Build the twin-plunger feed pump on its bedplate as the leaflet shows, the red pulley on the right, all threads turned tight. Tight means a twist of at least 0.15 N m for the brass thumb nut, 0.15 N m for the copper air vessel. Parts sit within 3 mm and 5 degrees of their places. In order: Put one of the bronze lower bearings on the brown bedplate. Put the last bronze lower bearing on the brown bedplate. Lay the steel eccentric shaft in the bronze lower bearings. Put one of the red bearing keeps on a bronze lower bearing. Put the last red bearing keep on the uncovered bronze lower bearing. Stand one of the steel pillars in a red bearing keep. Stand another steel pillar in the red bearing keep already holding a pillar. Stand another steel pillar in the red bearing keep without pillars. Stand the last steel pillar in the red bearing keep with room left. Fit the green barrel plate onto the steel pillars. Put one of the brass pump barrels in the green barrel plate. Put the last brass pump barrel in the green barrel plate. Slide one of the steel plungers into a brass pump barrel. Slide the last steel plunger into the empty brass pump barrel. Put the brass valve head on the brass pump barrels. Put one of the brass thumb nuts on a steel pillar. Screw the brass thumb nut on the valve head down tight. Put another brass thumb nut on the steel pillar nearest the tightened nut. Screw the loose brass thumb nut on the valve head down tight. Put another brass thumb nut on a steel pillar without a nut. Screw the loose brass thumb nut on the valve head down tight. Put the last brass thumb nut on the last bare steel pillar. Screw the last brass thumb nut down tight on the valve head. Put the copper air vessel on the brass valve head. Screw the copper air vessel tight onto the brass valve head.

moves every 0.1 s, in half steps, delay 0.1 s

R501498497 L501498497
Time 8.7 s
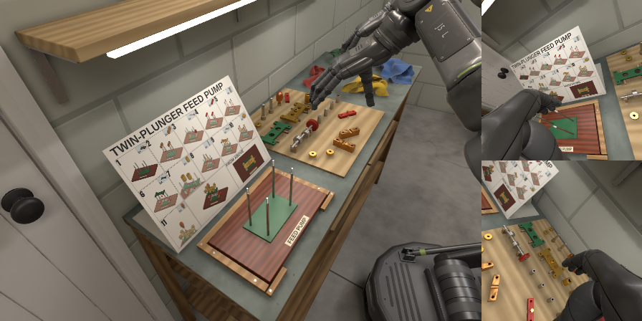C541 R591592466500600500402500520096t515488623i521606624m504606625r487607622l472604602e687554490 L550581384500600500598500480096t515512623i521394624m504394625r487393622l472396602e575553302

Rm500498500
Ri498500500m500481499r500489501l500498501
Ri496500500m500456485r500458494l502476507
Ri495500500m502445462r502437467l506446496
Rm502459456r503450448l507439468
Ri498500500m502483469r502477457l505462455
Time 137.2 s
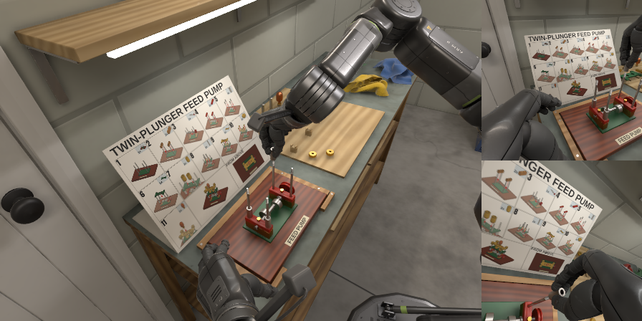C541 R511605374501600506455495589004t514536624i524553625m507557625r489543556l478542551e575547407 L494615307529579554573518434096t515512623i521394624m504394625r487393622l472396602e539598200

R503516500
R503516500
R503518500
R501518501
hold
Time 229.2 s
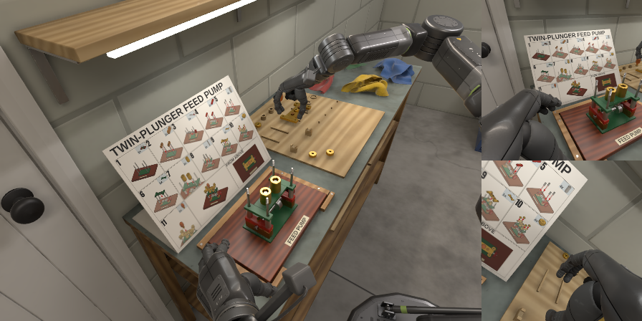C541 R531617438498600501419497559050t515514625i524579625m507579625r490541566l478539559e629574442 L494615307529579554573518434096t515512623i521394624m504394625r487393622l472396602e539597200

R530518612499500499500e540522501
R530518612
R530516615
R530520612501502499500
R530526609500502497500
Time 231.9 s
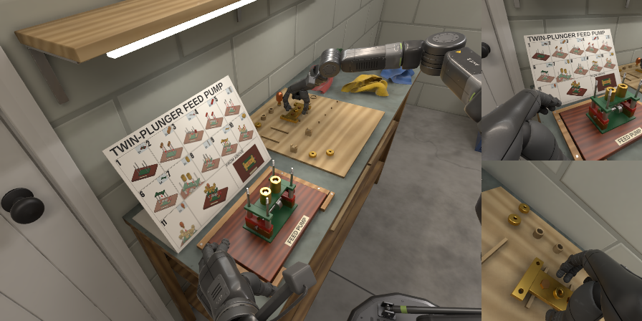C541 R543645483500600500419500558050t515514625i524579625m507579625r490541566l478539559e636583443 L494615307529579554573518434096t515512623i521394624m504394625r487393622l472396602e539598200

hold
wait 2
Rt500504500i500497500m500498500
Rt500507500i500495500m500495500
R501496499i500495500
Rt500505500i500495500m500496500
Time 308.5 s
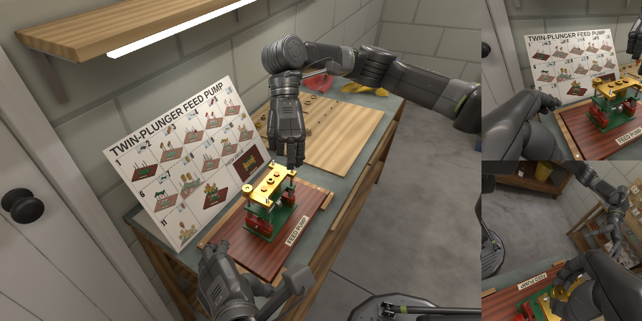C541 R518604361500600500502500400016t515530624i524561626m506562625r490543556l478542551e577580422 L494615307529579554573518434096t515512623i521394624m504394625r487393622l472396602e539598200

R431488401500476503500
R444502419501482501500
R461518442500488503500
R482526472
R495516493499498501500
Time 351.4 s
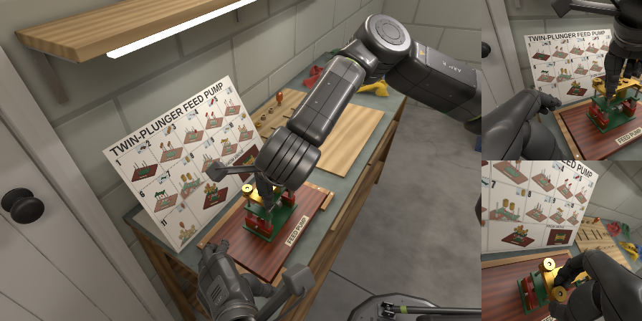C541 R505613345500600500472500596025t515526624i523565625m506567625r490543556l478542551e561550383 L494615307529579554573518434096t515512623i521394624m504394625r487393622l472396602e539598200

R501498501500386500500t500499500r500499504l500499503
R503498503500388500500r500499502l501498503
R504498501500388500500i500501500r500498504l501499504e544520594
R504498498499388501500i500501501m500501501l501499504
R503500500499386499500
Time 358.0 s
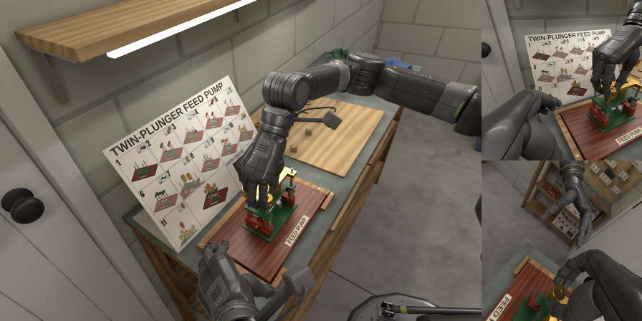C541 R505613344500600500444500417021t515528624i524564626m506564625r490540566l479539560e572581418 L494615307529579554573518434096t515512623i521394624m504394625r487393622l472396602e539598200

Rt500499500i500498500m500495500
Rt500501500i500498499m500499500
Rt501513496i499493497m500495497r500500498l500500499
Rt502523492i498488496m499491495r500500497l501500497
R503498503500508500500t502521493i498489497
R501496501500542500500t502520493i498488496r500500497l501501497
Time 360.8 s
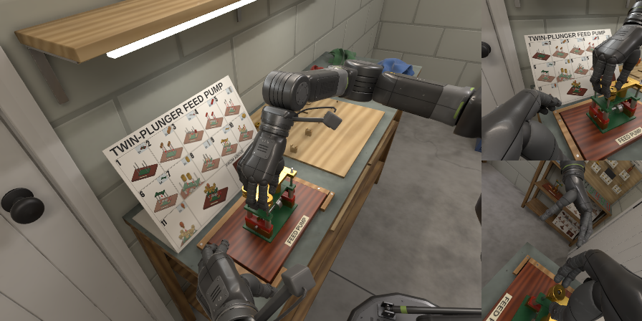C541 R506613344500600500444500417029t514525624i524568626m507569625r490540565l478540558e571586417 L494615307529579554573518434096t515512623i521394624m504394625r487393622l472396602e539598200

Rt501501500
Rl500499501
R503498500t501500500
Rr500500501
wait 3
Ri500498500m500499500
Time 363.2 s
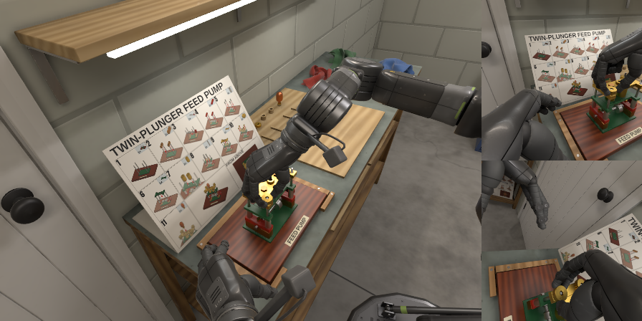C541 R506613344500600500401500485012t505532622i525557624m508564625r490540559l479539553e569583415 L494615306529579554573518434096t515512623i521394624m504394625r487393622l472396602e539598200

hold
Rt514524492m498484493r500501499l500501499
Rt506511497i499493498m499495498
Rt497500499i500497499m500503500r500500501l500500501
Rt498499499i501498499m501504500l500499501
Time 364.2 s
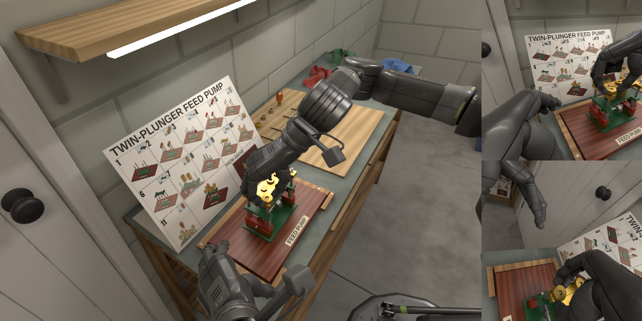C541 R506613344500600500401500486025t506526622i525564624m508569625r490541558l478539553e569583415 L494615307529579554573518434096t515512623i521394624m504394625r487393622l472396602e539598200

Rt507496502i499507501r500499506l501500505
Rt505498501
R501490501t503499501r500500504l500500502
R504478501t502500500l500500502
R504454504r500500502
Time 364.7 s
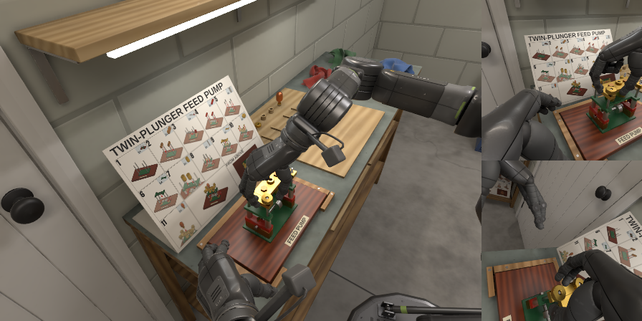C541 R506612344500600500401500486034t514522624i524572625m507572626r490540565l479539558e569583415 L494615307529579554573518434096t515512623i521394624m504394625r487393622l472396602e539598200

R507434510
R520442537
R538472573500498500500
R552504603
R557516612500498500500
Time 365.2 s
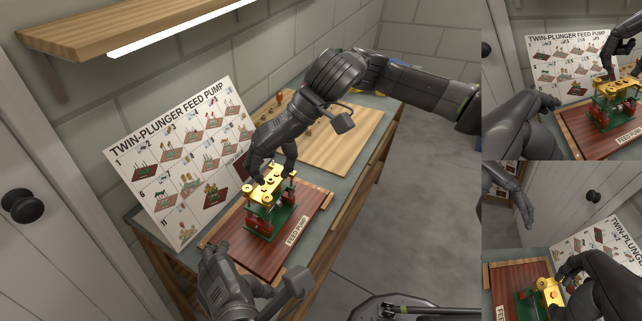C541 R510602353500600500401500485034t515522624i524572625m507572626r490540566l479539559e573579418 L494615306529579554573518434096t515512623i521394624m504394625r487393622l472396602e539598200

R557522609500498500500
R555520608500496500500
R553522611
R549522613
R542522614501498499500
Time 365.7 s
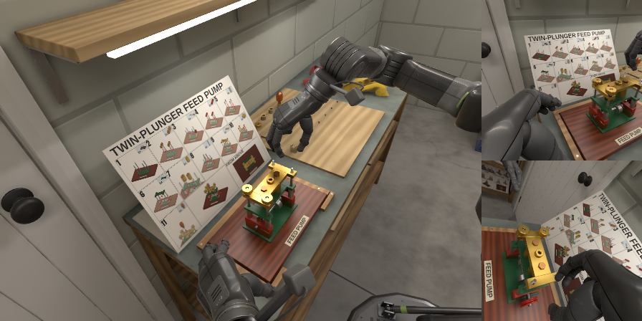C541 R524608382499600500401499483034t515522624i524572625m507572626r490540566l479539559e602587438 L494615307529579554573518434096t515512623i521394624m504394625r487393622l472396602e539598200

R533522615501496499500e600508530
R522522618
R511524621500498500500
R499524619500498500500
R489522618500496500500
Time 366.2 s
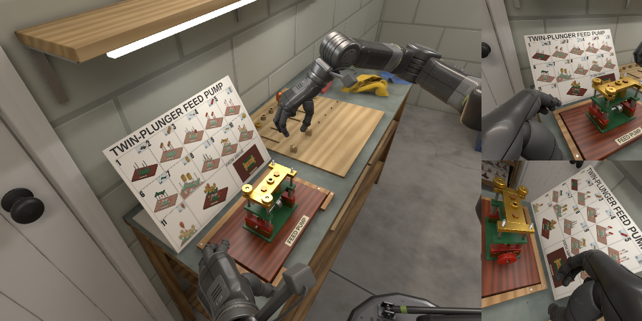C541 R529613408500600500402500481034t515522624i524572625m507572626r490540566l479539559e619588442 L494615307529579554573518434096t515512623i521394624m504394625r487393622l472396602e539598200

R478522616
R471522614500498500500
R462522612500498500500
R456520609
R452520605501496501500e440500491
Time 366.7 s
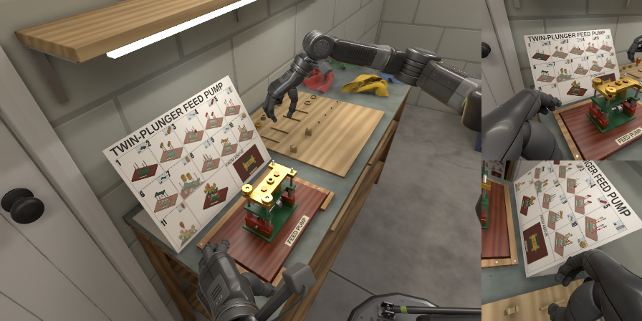C541 R521620438500600499402500479034t515522624i524572625m507572626r490540566l479539559e618591442 L494615307529579554573518434096t515512623i521394624m504394625r487393622l472396602e539598200

R449520605
R448524604
R452532597503498500500
R462544579
R474554555
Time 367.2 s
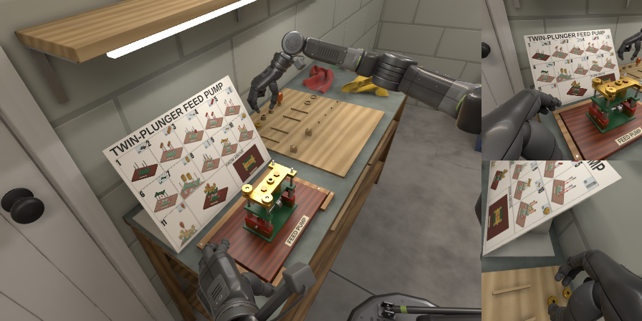C541 R509628463501600499403500476034t515522624i524572625m507572626r490540566l479539559e599592437 L494615307529579554573518434096t515512623i521394624m504394625r487393622l472396602e539598200

R484556532
R492552514
R499536504501500501500
R500516500
hold
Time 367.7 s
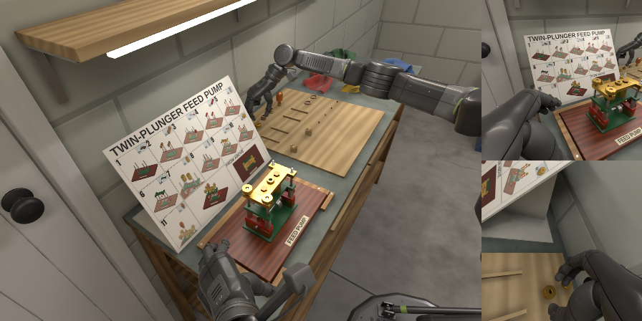C541 R507639467500600500403500476034t515522624i524572625m507572626r490540566l479539559e594595434 L494615307529579554573518434096t515512623i521394624m504394625r487393622l472396602e539598200

hold
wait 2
R503496497
R501496496
R501496496
hold
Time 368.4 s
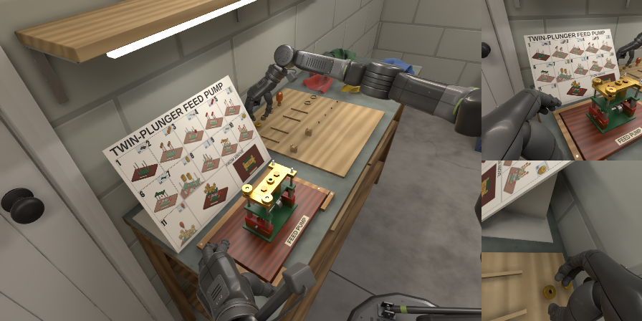C541 R507638467500600500403500476034t515522624i524572625m507572626r490540566l479539559e594595434 L494615307529579554573518434096t515512623i521394624m504394625r487393622l472396602e539598200

R503496497
hold
hold
R496506496
R490518493
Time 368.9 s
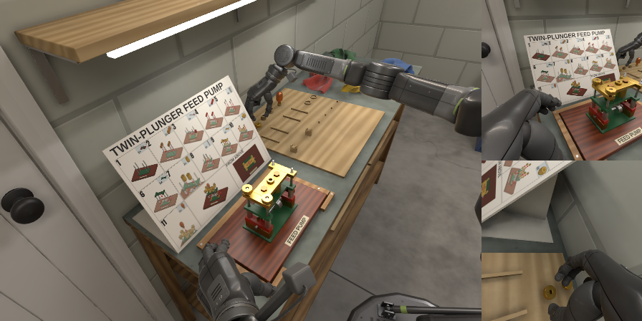C541 R507638467500600500403500476034t515522624i524572625m507572626r490540566l479539559e594595434 L494615307529579554573518434096t515512623i521394624m504394625r487393622l472396602e539598200

R490526493
R496528496
R500528497
R501526499
R501516499
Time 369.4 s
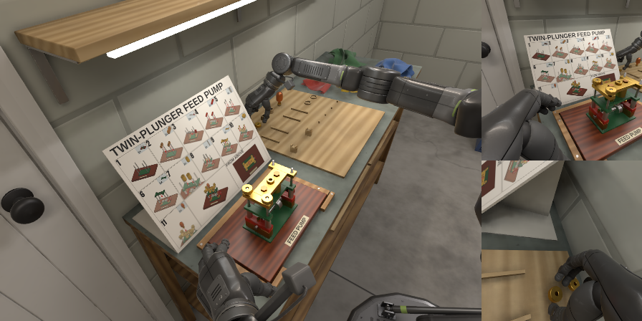C541 R505646466500600500403500476034t515522624i524572625m507572626r490540566l479539559e592598432 L494615307529579554573518434096t515512623i521394624m504394625r487393622l472396602e539598200

R501506499
hold
hold
Rt500503500i500496500m499495499
Rt500504500i500495500m499494499
Rt500504500i500495500m500494500
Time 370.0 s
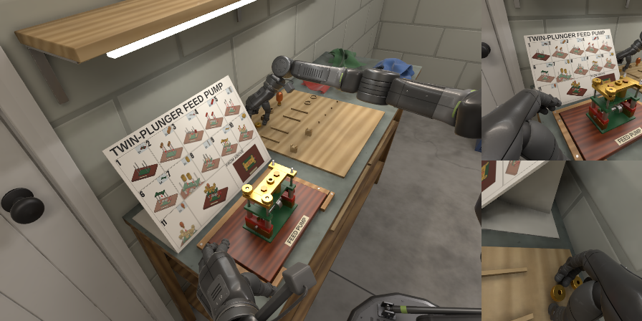C541 R505647466500600500403500476028t515525624i524568625m506568625r490540566l479539559e592599432 L494615307529579554573518434096t515512623i521394624m504394625r487393622l472396602e539598200

Rt500504500i500495500m500495500
Rt500504500i500495500m500495500
Rt500504500i500495500m500495500
Rt500504500i499495500m500499500
Rt500499500i499494500m500501500
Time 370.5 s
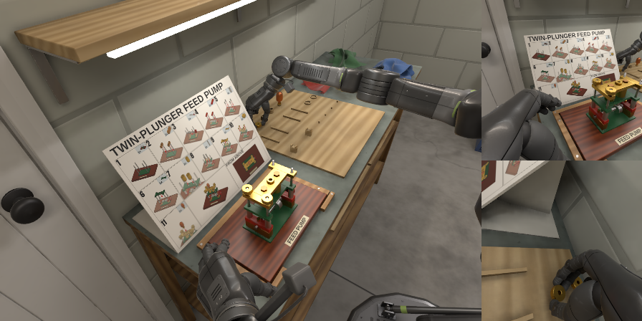C541 R505647466500600500403500476019t515528625i524562626m506562626r490540566l479539559e592599432 L494615307529579554573518434096t515512623i521394624m504394625r487393622l472396602e539598200

Rt501504499i499498499m500497499
Rt501509498i499497498m500495498r500500498l500501498
R501494499t501508498i500499499m500496499r500500497l501500497
R501476499i500498499l501500497
R503452497t500507498i500497499m500497499r500500497l500500498
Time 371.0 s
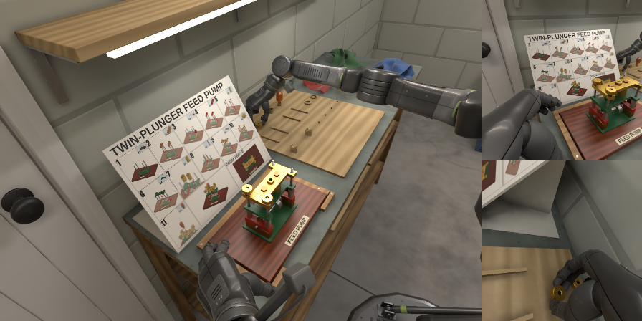C541 R505646466500600500403500476018t515529624i524562625m506562626r490540564l479539557e592598432 L494615307529579554573518434096t515512623i521394624m504394625r487393622l472396602e539598200

R507428493t500508498i499496499m500496498r500500497l500500498
R515414481500494500500r500500497l500500498e522464515
R532414462500482500500r500500497l501501498
R549422441500470500500r500500497l501501498
R561432428500464500500t500509498i499496499l500501498
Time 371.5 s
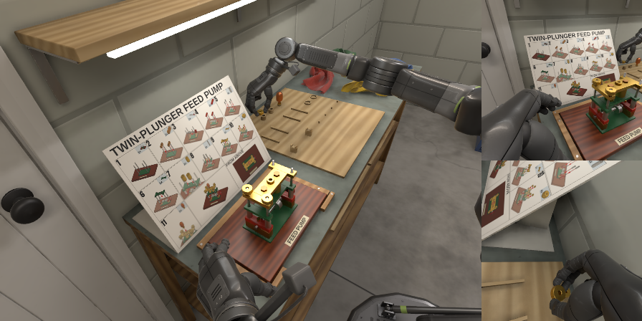C541 R509630462500600500405500469017t515529624i524562625m506562625r491540560l479540554e596593435 L494615307529579554573518434096t515512623i521394624m504394625r487393622l472396602e539598200

R562438418500462500500t500510497i499495498m500495498r499501498
R556442407499460499500t501511497m499494498l500501499
R544448399499460499500l500501499
R527454400499462499500r500501499
R516462406499462499500e494492497
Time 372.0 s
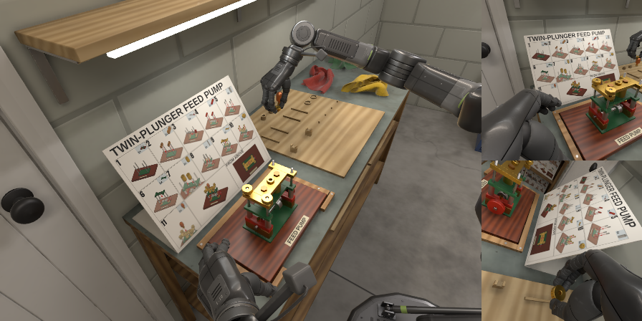C541 R521615439500600501421501439017t515530624i523561625m506562625r490541557l478541552e610591440 L494615307529579554573518434096t515512623i521394624m504394625r487393622l472396602e539598200

R506470413497460500500e480490495
R501476419499460499500t500511497r500502499
R497478421500458500500
R492478420500458500500
R489480417499458501500
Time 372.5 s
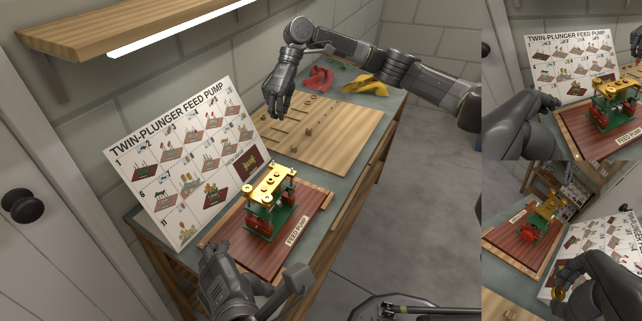C541 R521610420500600501445501416017t515530624i523561625m506562625r490543556l478542551e603589438 L494615307529579554573518434096t515512623i521394624m504394625r487393622l472396602e539598200

R485480413499458499500
R483480409499458499500
R482482407500458500500
R481482406500458500500e435488462
R481482406500458500500e433486457
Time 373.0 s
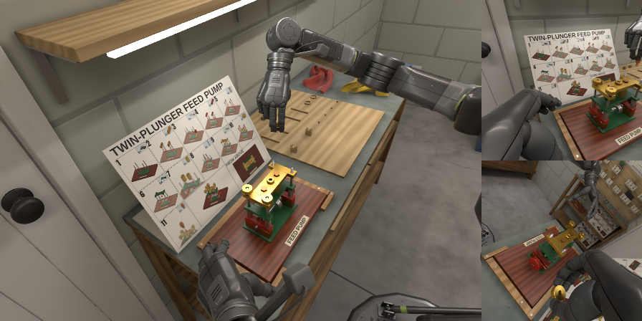C541 R517606398500600500478500402017t515530624i523561625m506562625r490543556l478541551e588588431 L494615307529579554573518434096t515512623i521394624m504394625r487393622l472396602e539598200

R481482409499460499500e433484452
R482486410500460500500
R482488416499460501500
R486498427499464501500
R491514451500478500500
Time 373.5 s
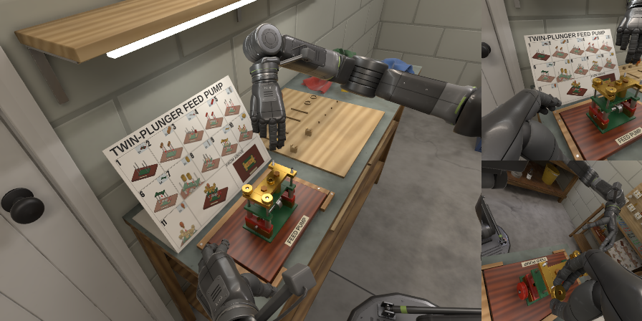C541 R513603379500600500508500400017t515530624i523561625m506562625r490543556l478541551e576586422 L494615307529579554573518434096t515512623i521394624m504394625r487393622l472396602e539597200

R496522472500490500500
R500518489
hold
Rt499510497
R503498500
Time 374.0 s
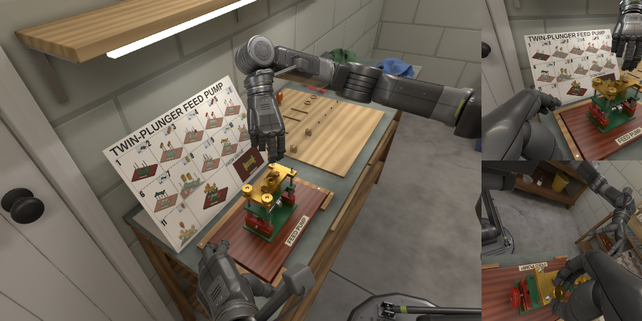C541 R511607374500600500516500401017t514530624i523561625m506562625r490543556l478542551e571587417 L494615307529579554573518434096t515512623i521394624m504394625r487393622l472396602e539598200

hold
R504502501499500504500
R506506505499500507500
R506512505498500509500
R504512504497500506500
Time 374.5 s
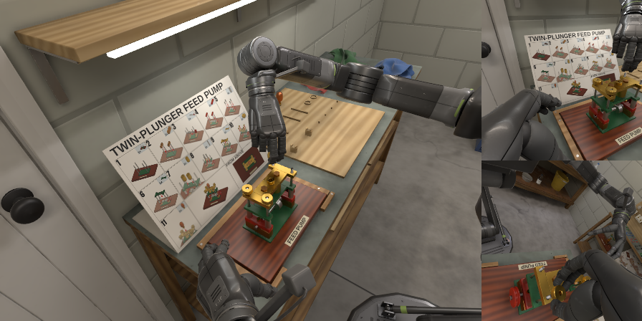C541 R511608374497600499516500401017t514530624i523561625m506562625r490543556l478542551e572588418 L494615307529579554573518434096t515512623i521394624m504394625r487393622l472396602e539598200

R504512501
R503512500499500501500
R503512500
R501512501
R500506500501500496500
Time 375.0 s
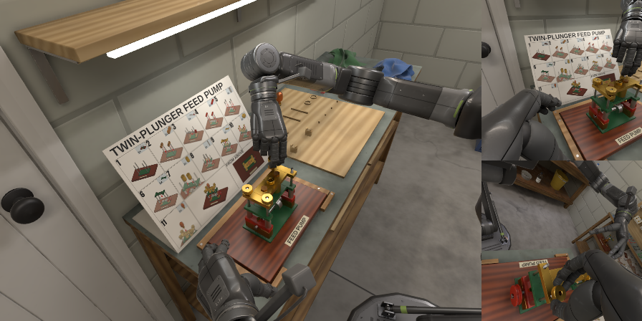C541 R512611374495600498516499401017t514529624i523561625m506562625r490543556l478542551e574591420 L494615307529579554573518434096t515512623i521394624m504394625r487393622l472396602e539598200

R500502497505502491500
R500500497504530490500e506492508
R499500499503570494500
R500500500500602500500t501512497i500497499
R501500501499612501500
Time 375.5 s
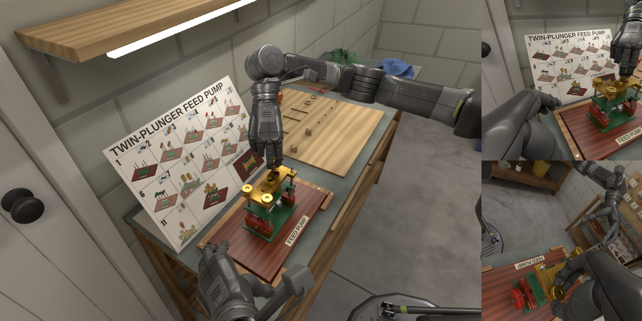C541 R511612374500600501478501402017t514529624i524561625m506561625r490543556l478542551e579591425 L494615307529579554573518434096t515512623i521394624m504394625r487393622l472396602e539598200

R501500501499614501500e567490548
R501500501499614501500
R501498499500614500500
R501500499497614500500
R501500499497614500500
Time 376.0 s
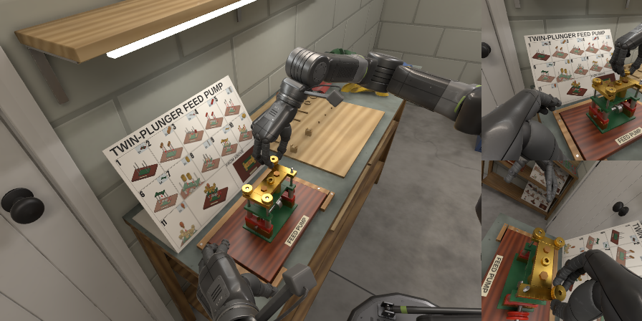C541 R511612374500600500409501460016t513529624i524561625m506561625r490543556l478542551e590587432 L494615307529579554573518434096t515512623i521394624m504394625r487393622l472396602e539598200

R501500501500616500500
R503500500501616499500t502511497m500494497
R503500500501614499500e436472455
R501500499500616500500e430454441
R501500499501616499500e435426435
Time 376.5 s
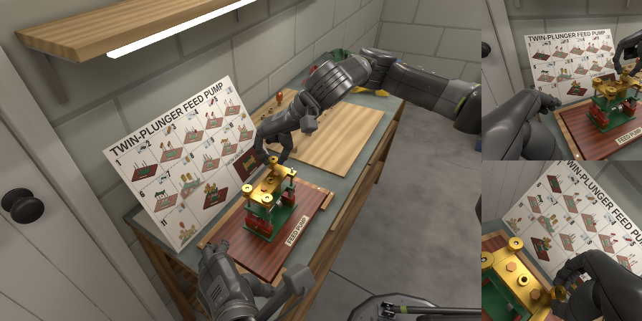C541 R511612374500600499414500551016t513530624i524561625m506562625r490543556l478542551e579580424 L494615307529579554573518434096t515512623i521394624m504394625r487393622l472396602e539598200

R503498500501614499500e443400423
R503500500500614497500e451390414
R503500500500614497500t503510498e459398408 Le500498500
R504500498500616497500e463410401
R504500498500616497500e470418397
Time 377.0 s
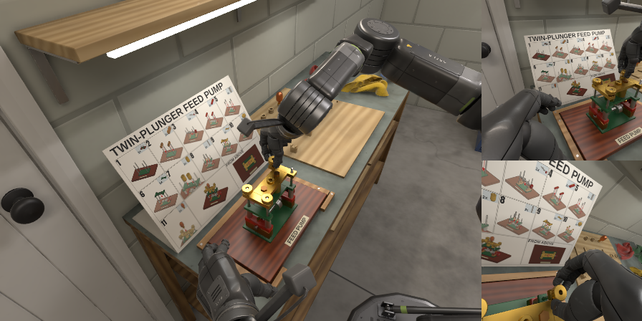C541 R511612374499600499480500598016t514530624i524561625m506562625r490543556l478542551e570561410 L494615307529579554573518434096t515512623i521394624m504394625r487393622l472396602e539597200

R504498498500614497500e472438398
R503498500501586499500e480464424
R503498500501546499500
hold
hold
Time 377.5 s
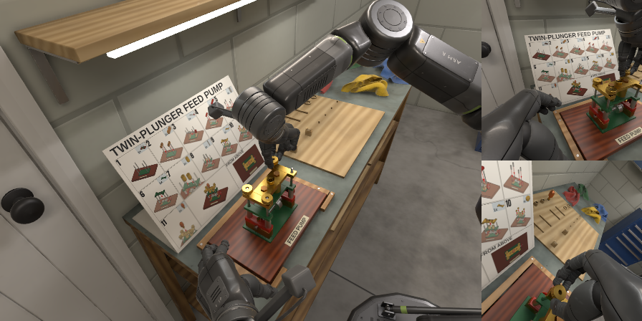C541 R511612374500600501546499589016t515530624i524562625m506562625r490543556l478542551e565549391 L494615307529579554573518434096t515512623i521394624m504394625r487393622l472396602e539597200

hold
R503498500t501507499i499497500m500496499
R504496501497492500500t500502500i500499500m500499500
R503496503497454500500t500499500i500501500m500501500
R503496503500410500500t500498500m500501500
R501496501501380501500t500498500i500502500m500502500e549476559
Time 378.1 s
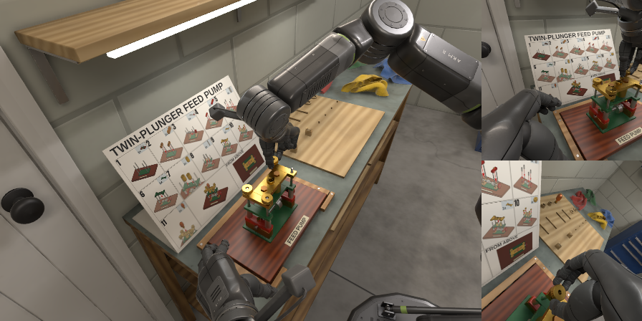C541 R511612374500600500520500598020t515528624i524563625m506563625r490543556l478542551e568547395 L494615307529579554573518434096t515512623i521394624m504394625r487393622l472396602e539597200

R503496500500374500500t500498500i500503500m500503500
R503496500500374500500t500498500e564494581
R503498503500376500500i500503500m500503500r500498502l500499502
R501496501499374501500r500497504l500499503e576520592
R503498503499376501500r500498506
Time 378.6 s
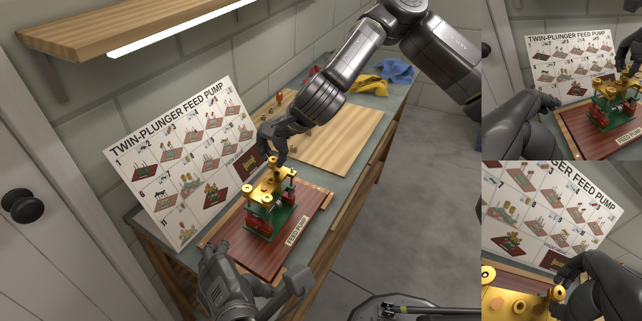C541 R511612374501600500425500566026t515526624i524567625m506567625r490541558l478541553e583547415 L494615307529579554573518434096t515512623i521394624m504394625r487393622l472396602e539597200

R503498500499380501500i499501500l501499505
R504498501499386501500m501501500r500500503e559552568
R501498501499394501500r500500502l500499504
R500498503499400501500r500500502
R500498503499406501500r500500502
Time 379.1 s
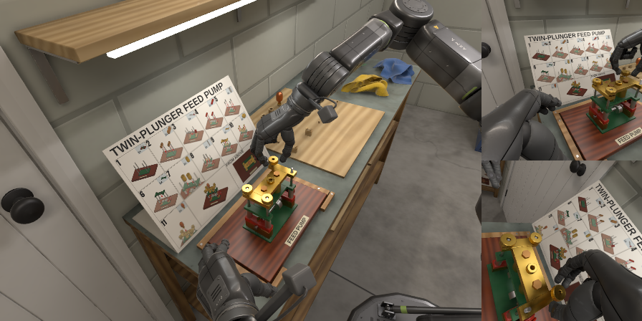C541 R512611374500600501402500479027t515526624i523568625m507568625r490540564l478539559e596558430 L494615307529579554573518434096t515512623i521394624m504394625r487393622l472396602e539597200

R500498503499406499500r500500502e492572523
R501498501499406499500l501500501e471590511
R501500501499398499500e449602496
R501500501500388500500
R503498500500378500500
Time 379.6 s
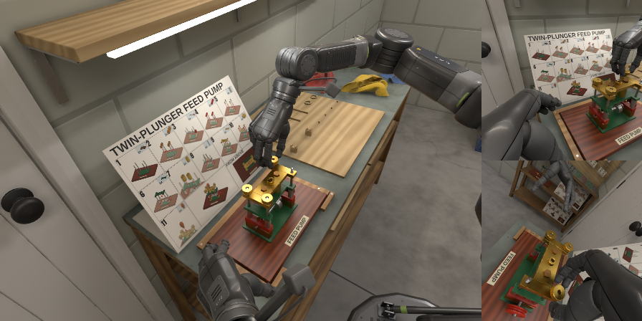C541 R511611375500600501449501414027t515526624i523568625m507568625r490540566l479539560e589577431 L494615307529579554573518434096t515512623i521394624m504394625r487393622l472396602e539597200

R503500497500374500500
R503498497499392501500
R501498499500438500500
R503498500500478500500
hold
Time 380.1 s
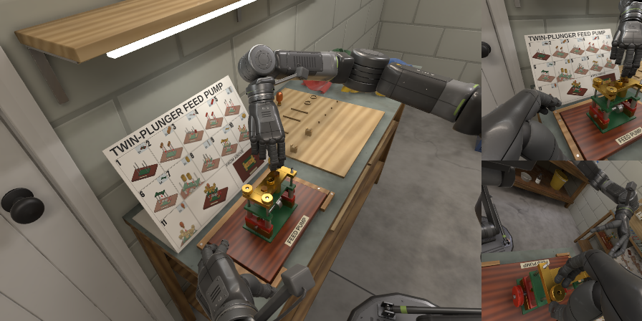C541 R511612374500600500515500401027t515526624i523568625m507568625r490540566l479539560e575581421 L493615307529579554573518434096t515512623i521394624m504394625r487393622l472396602e539597200

hold
hold
hold
R501498501
R503500503
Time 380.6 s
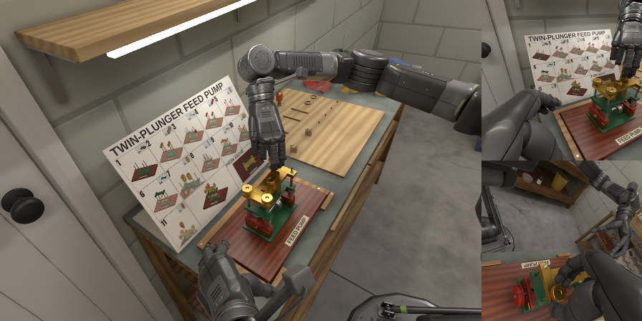C541 R511612374500600500515500401027t515526624i523568625m507568625r490540566l479539560e575581421 L494615307529579554573518434096t515512623i521394624m504394625r487393622l472396602e539597200

hold
R501500501
hold
hold
R503496500t500503500i500498500m500498500
